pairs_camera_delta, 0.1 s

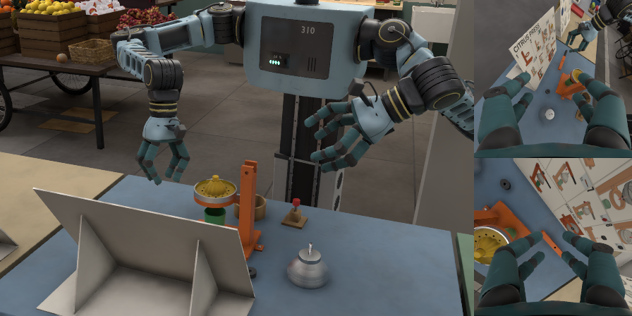R -163 38 1104, -3 97 24, -82 11 -56, 28, tips 19 -22 131, 19 22 131, -19 22 131, -19 -22 131. L 152 -26 907, -80 43 42, -3 -72 69, 70, tips 19 45 132, 19 -41 133, -19 -41 133, -19 41 133. Base. Camera 719, 3 -92 -40

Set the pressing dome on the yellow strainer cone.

R: position x=-60 y=+14 z=+51 rotation rx=+6.1 ry=-18.7 rz=-5.3 grip=+1 index index_x=+0 index_y=+0 index_z=+0 middle middle_x=+0 middle_y=-1 middle_z=+0 ring ring_x=+0 ring_y=+1 ring_z=+0 | L: position x=-11 y=+48 z=+49 rotation rx=+0.6 ry=-1.6 rz=-17.5 grip=+18 thumb thumb_x=+0 thumb_y=+7 thumb_z=-1 index index_x=+0 index_y=-11 index_z=-2 middle middle_x=+0 middle_y=-11 middle_z=-2 ring ring_x=+0 ring_y=+11 ring_z=-2 | base forward=+0 left=+0 turn_left=+0.0
